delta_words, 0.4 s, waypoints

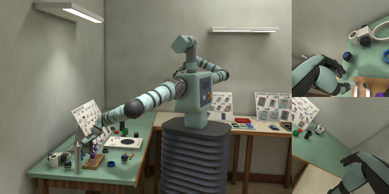R 288 206 2085, 0 100 0, -89 0 45, 81, tips 13 -10 103, 18 89 104, 3 90 105. L -312 544 1270, 0 100 0, 78 0 62, 22, tips 12 -22 105, 20 -57 105, 6 -56 105. Base. Camera 631, 0 17 98, 100 -2 0

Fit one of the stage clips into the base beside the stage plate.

R right 0t500500500i500500500m500500500 L right 2 down 49 away 1 tipaway 0 close 1t500500500i499500501m500500500 B500500500
